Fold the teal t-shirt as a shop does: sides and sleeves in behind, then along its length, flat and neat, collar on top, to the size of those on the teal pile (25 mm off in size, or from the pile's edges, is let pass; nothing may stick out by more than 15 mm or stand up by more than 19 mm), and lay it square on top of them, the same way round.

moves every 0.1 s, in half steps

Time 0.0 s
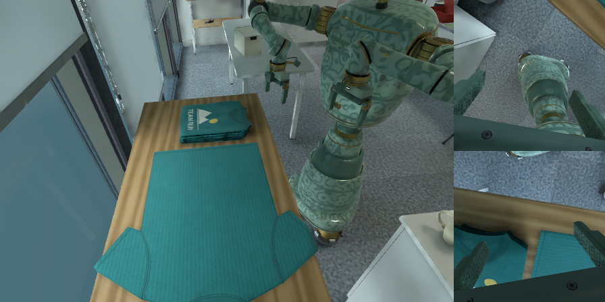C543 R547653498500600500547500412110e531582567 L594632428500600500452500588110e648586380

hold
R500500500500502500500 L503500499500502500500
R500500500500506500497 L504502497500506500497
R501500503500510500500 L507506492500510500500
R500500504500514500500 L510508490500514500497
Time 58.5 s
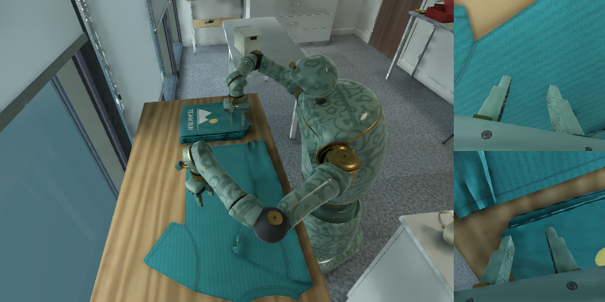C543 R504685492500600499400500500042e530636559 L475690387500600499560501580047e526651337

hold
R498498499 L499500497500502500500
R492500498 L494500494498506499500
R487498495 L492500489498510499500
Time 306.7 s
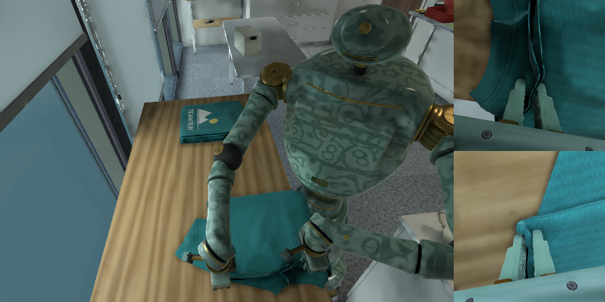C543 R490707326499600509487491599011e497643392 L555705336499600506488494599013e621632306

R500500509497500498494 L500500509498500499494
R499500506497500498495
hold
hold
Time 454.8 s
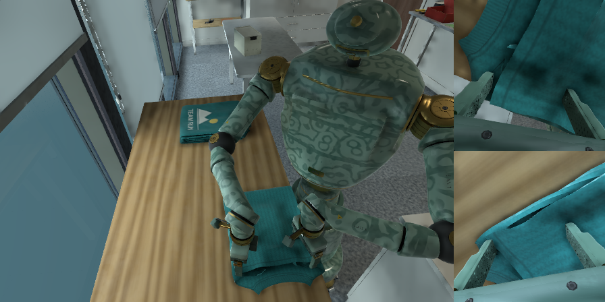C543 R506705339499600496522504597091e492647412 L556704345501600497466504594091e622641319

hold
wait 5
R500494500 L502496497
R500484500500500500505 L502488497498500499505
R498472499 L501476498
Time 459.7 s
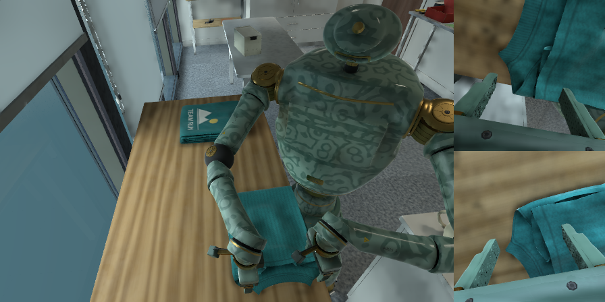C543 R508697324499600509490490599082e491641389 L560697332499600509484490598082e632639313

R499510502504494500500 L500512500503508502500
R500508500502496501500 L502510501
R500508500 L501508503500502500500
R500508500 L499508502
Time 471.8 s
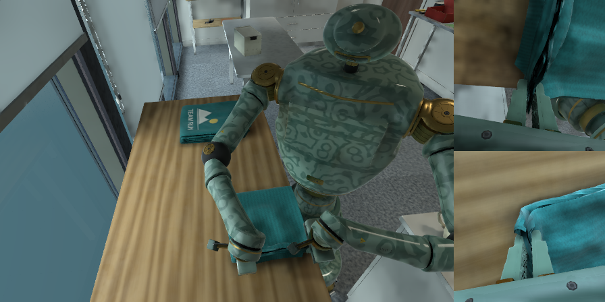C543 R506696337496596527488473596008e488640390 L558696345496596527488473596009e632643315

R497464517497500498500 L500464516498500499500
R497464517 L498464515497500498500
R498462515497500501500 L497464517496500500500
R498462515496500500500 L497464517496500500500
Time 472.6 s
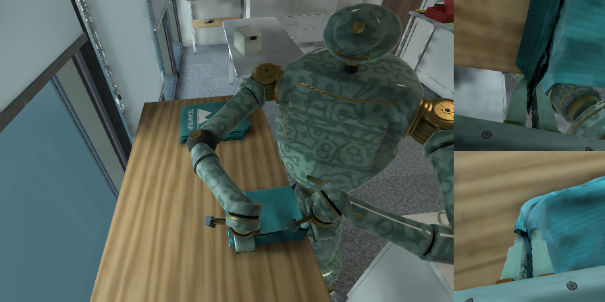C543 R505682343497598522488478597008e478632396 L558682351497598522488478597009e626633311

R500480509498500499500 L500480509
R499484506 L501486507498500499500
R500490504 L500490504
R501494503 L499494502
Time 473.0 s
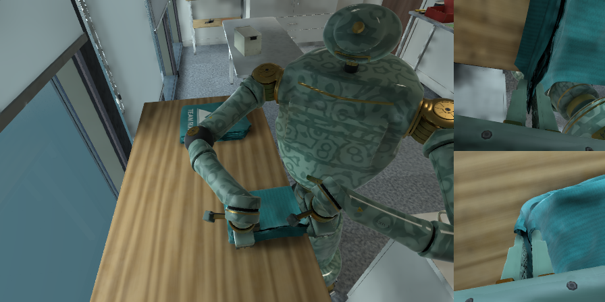C543 R505679344498598521488479597008e476629397 L557679352498598521488479597009e625630311

hold
hold
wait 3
L502500501499500502500
hold
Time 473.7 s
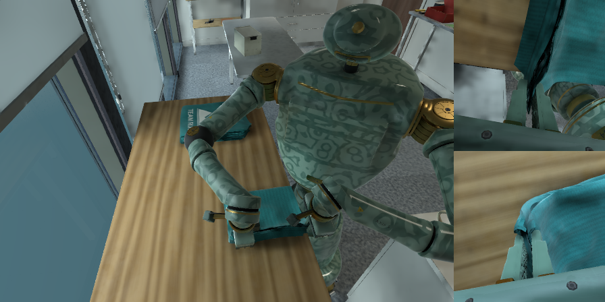C543 R505679344498598521488479597008e476629397 L557679352497598521488479597009e625630311

hold
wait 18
R499494502 L500494500
R501486503e499478502 L501484503e500474500
R502474501e501460503 L501474503e500454500
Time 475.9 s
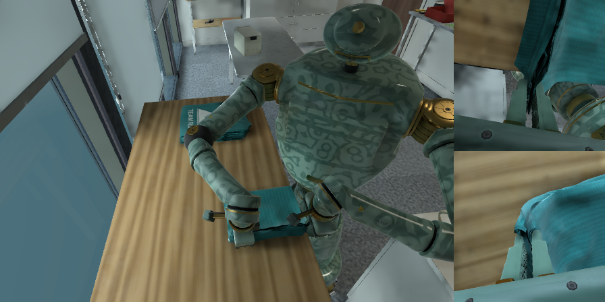C543 R505678344498598521488479597008e475627397 L557678352497598521488479597009e625628311

R502464501497500501500e504450505 L502466501e503442504
R501460503e506444506 L502460501e504436505
R499450502e507436504 L500450500e503430506
R500444500e508434502 L500444500e502426505
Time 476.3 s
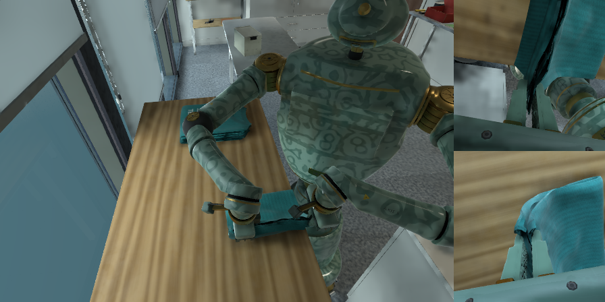C543 R505669344497598520488480597008e476615398 L557669352497598520488479597009e626615312

R502444501e508436502 L502444501e502430505
R502450501e508444502 L502450501e503438506
R500454500e508450502 L502456501e502446508
R500456500e508452502 L500456500e501448507
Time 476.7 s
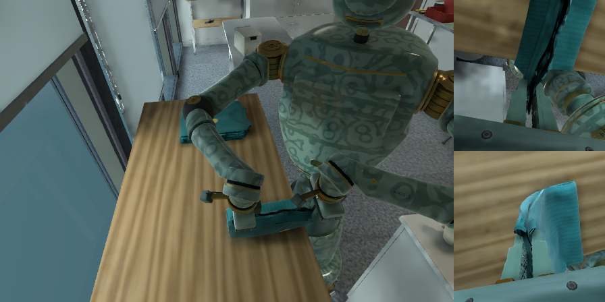C543 R505659344497598520488480597008e478603399 L558659352497598521488479597009e626601313

R502460501e508454502 L500458500e501450507
R499460502e508456502 L501460503e501452507
R499458502e508454502 L502458501e502450505
R500458500e508454502 L500458500e502450505
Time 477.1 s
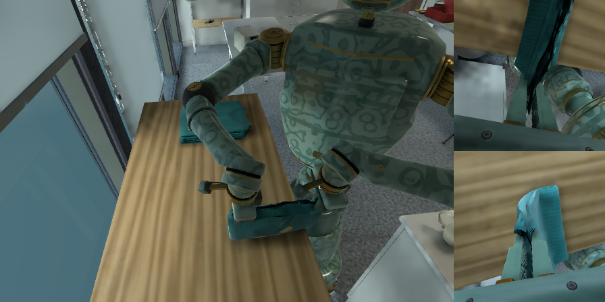C543 R505649344497598520488480597008e479593400 L557650352497598521488479597009e627590314

R502460501e508456502 L500458500e502452505
R502458501e508456502 L502458501e502452505
R501458503e508456502 L502458501e502452505
R499456502e508454502 L500456500e502450505
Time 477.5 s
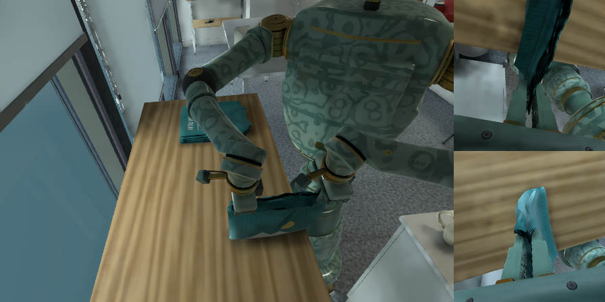C543 R505641344498598520488480597008e481584400 L557641352497598521488479597009e627580316

R500454500e507450499 L500452500e500446504
R500456500e507454499 L502456501e500450504
R502456501e506454501 L502456501e500450504
R502454501e506452501 L501456503e500450504
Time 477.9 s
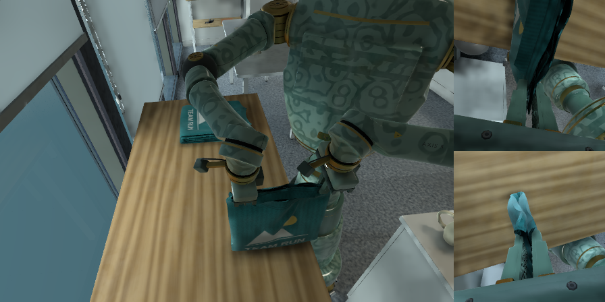C543 R505631344498598520488480597008e482574401 L557631352497598521488479597009e627569317

R500452500e507450499 L499452502e500446504
R499454502e504452500 L502454501e500448504
R499454502e504452500 L500454500e501448503
R500456500502500501500e504454500 L500456500e501448503
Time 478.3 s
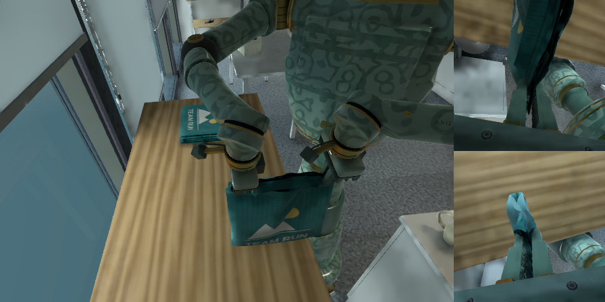C543 R505622344498598520488480597008e483563401 L557622352497598521488479597009e627558317

R502462501e505460498 L502462501e499454502
R502470501e504466500 L502470501e499462502
R500478500e503474502 L500478500e498470503
Re502486501 L499488502e501482503
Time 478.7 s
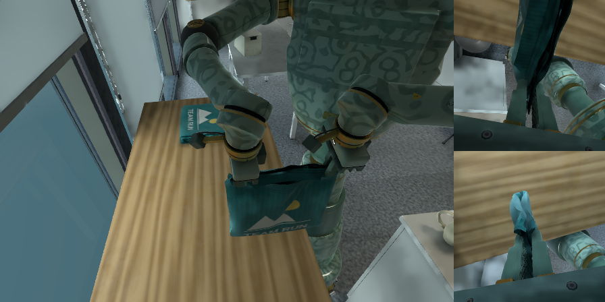C543 R505615344497598521488479597008e484556401 L557615352497598521488479597009e627550318

Le500492500
hold
hold
hold
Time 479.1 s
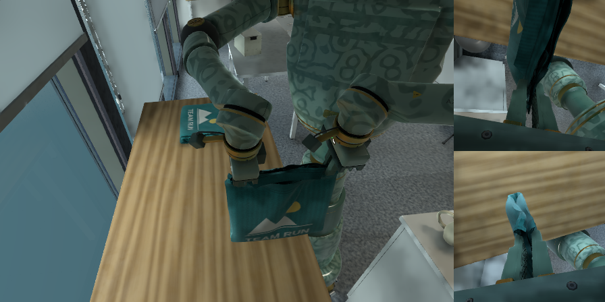C543 R505615344497598521488479597008e484556401 L557615352497598521488479597009e627549318

R501496503 L502498501
L502498501
hold
hold
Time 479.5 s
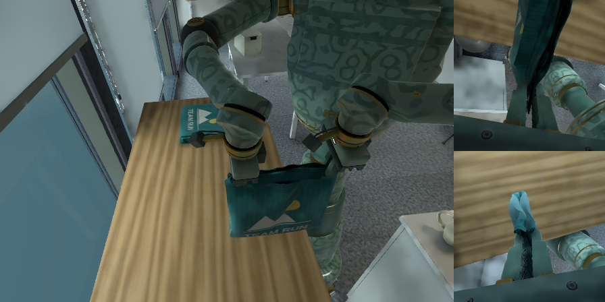C543 R505615344497598521488479597008e484556401 L557615352497598521488479597009e627549318

hold
hold
hold
hold
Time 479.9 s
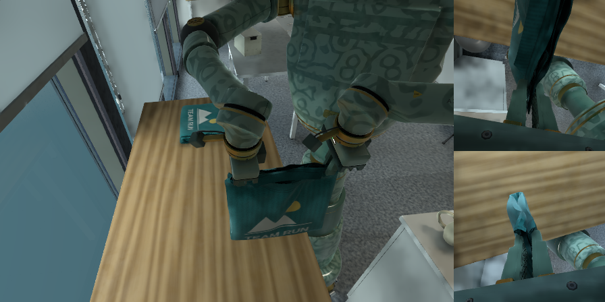C543 R505615344497598521488479597008e484556401 L557615352497598521488479597009e627549318

hold
hold
hold
hold
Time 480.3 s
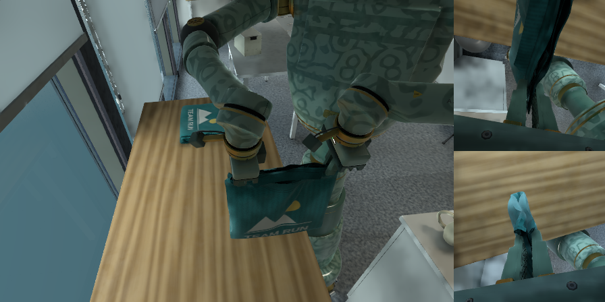C543 R505615344497598521488479597008e484556401 L557615352497598521488479597009e627549318

hold
R502498501498498499500 L501498498498496499500
R501498503497496498500 L503498495
R500496504497500498500 L505496491497502498500
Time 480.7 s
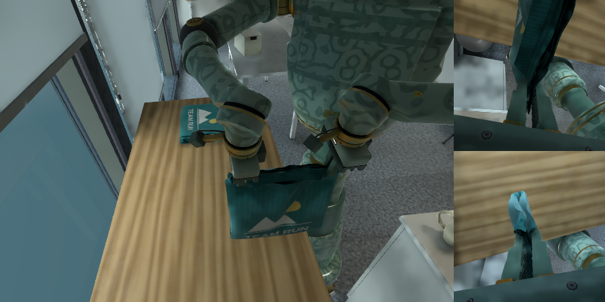C543 R505615344498598519487481597008e484556401 L558615351497598520487480597009e627549318

R502496505496508500500 L505496487494508499500
R503494506493514501500 L505494482494512499500
R505494507491516500500 L506494481491514500500
R504492509489518499500 L506494476489518499500
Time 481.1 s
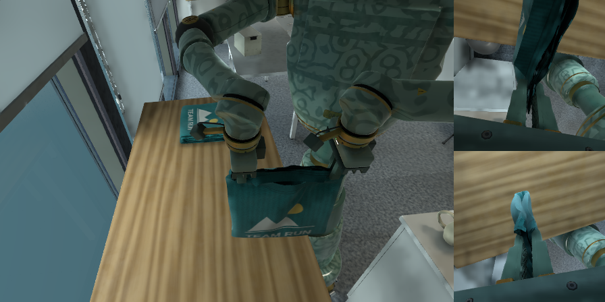C543 R506614345499599514497486599008e481556404 L559614347500599514496486599009e627547318

R504494509489520499500 L507494472488520500500
R506494510488520500500 L505492471488520500500
R509494509488520500500 L505492471488522500500
R509492509488520500500 L505494471488522500500
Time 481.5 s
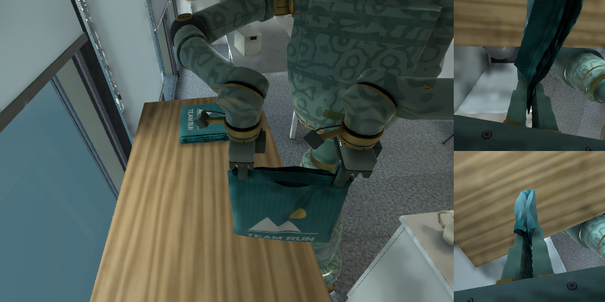C543 R507613347501600505511495599008e477555409 L560613341501600506511494599009e628546318

R509492509490522501500 L505494471487522502500
R509492509490522501500 L505492471487520502500
R509494509489522503500 L505492471487520502500
R510494510489520503500 L502494471489522503500
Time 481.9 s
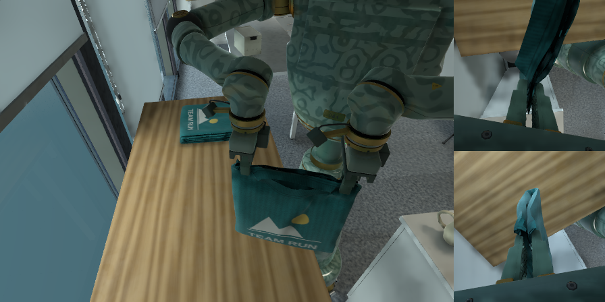C543 R509612349499600497527503596008e474554412 L560612334500600497526503596008e630545317

R511492509489520503500 L501494473489522503500
R511492509489522503500 L501494473488522505500
R513492510489522503500 L501492473488520505500
R514494508491520504500 L500494475489518503500
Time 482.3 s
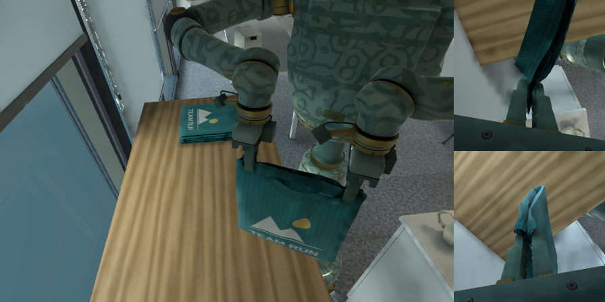C543 R512610350496599490541511591008e472553415 L560611328496599490540511591008e633546317

R510494506491516504500 L499494477491518504500
R509496505494514503500 L499494481492514502500
R506496506494512503500 L499496486494512503500
R507496504496508503500 L499496490496508503500
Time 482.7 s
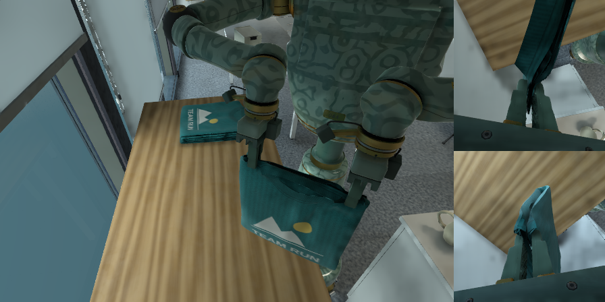C543 R513610351492599485549517586008e472552415 L560610325492599486549516586008e634547317

R505496503499506502500 L501498494496506503500
R503498502
hold
L500498500
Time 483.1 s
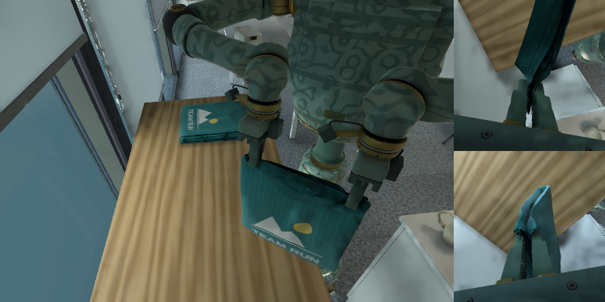C543 R514610351492599485550517585008e472552414 L560610324491598485550518585008e635547317

hold
hold
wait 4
B499499498
B495496492
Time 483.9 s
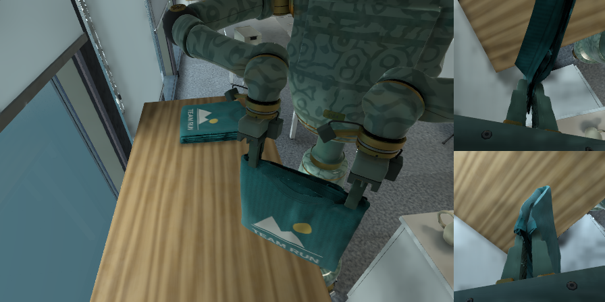C543 R514610352492599486551517585008e472552415 L559610324491598485550518585008e635547317

B488491482
B481485471
R497496510497500501500 B474480460
B469477452
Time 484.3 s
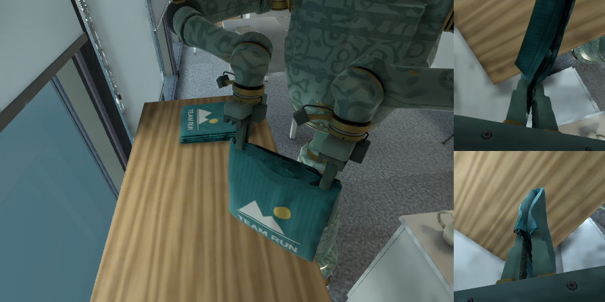C543 R505610371490598486558517579008e470552433 L548610339490598486558517580008e625547323

B464474446
B462472442
R503498502 L503498502 B460471440
B461472441
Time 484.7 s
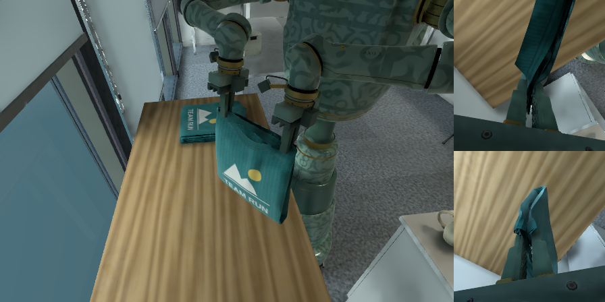C543 R495610407488598488571517568008e471552473 L532610368488598488571518568008e605547339

B462473443
B466475448
B470478455
B476482464
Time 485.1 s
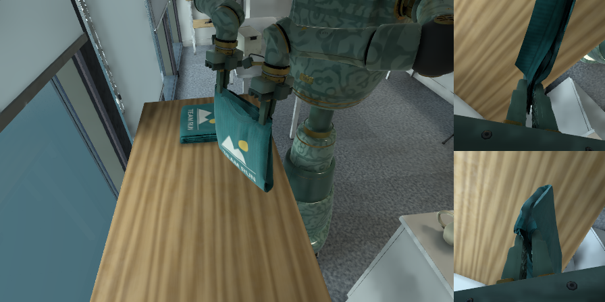C543 R492609439486598489580518557008e478552510 L523610395486598489580518557008e590547356

B483487473
B490492484
B496496493
B498494493
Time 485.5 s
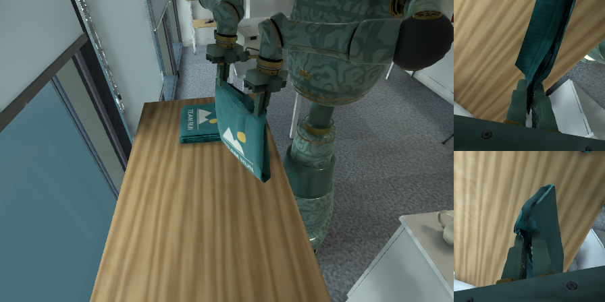C543 R491610448485598490582518554008e482552522 L520610403485598490582518554008e585547363

B497487484
B494479473
B491472464
B488466457
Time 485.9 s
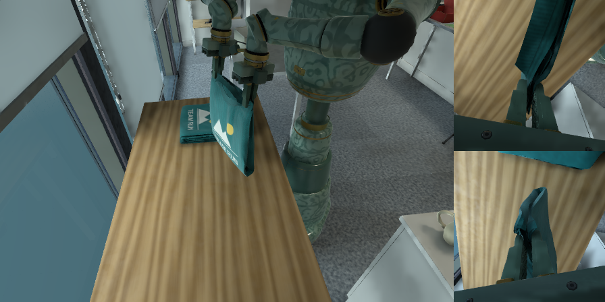C543 R486610466485598492587517547008e483552538 L511610419485598492587518547008e574547372

B486461451
B485458446
B484456444
B484456444
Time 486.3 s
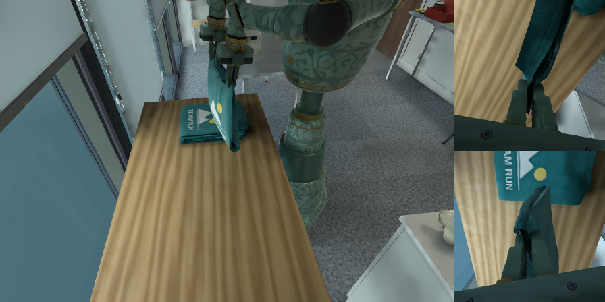C543 R481610502484598494593517532008e489552573 L498610452483598494593518533008e554547394

B485457446
B486460449
B487464454
B489470461
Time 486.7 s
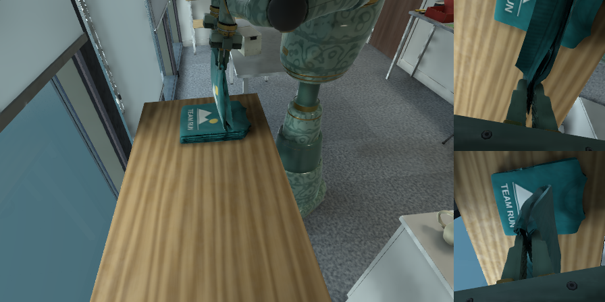C543 R481610537483598496597518519008e500552606 L491610484483598496597518519008e537547420

B492476469
B495483479
B498491489
hold
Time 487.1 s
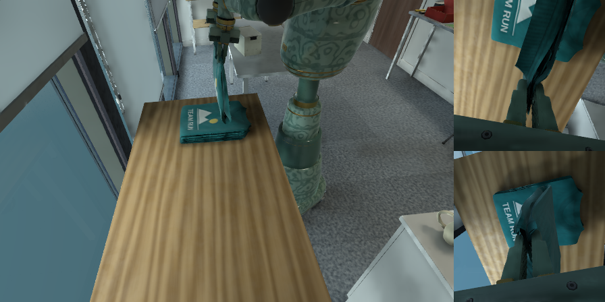C543 R482610549483598497598518513008e506552620 L489610496482598497597518513008e531547432

hold
hold
hold
hold
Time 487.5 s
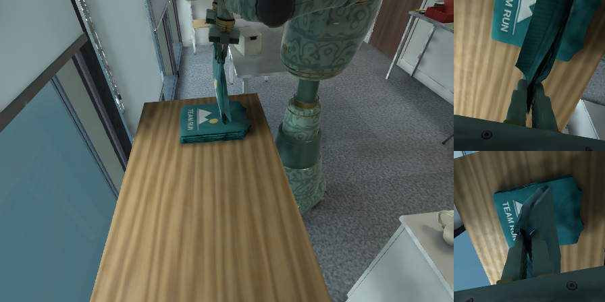C543 R482610548483598497598518513008e506552620 L489610495482598498597518514008e531547432

hold
hold
hold
hold
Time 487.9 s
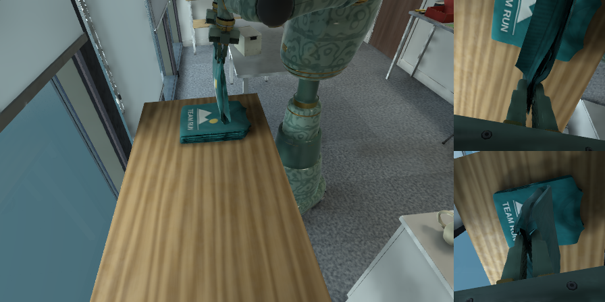C543 R482610548483598497598518513008e506552620 L489610495482598497597518514008e531547432

hold
hold
hold
hold
hold
